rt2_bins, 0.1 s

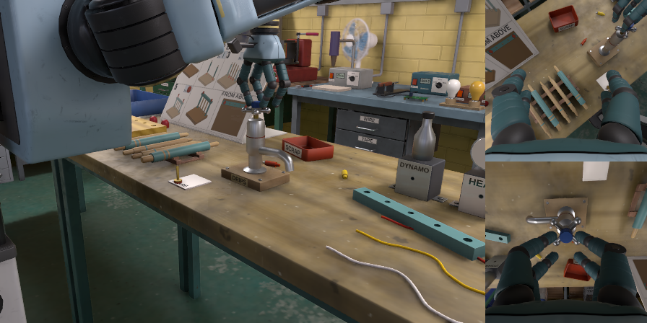R 464 -40 1036, 0 0 -100, 3 100 0, 25, tips 19 -20 131, 19 20 131, -19 20 131, -19 -21 131. L 415 209 1115, 46 -36 -81, -62 -79 0, 112, tips 19 66 131, 19 -66 131, -19 -66 131, -19 66 131. Base. Camera -170 -652 1174, 65 69 -30, 73 -68 1

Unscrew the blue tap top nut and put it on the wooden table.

0 128 128 128 128 128 128 228 128 128 128 128 128 128 128 128 128 128 128 128 128 128 128 128 128 128 0 128 128 128 128 128 128 128 128 128 128 128 128 128 128 128
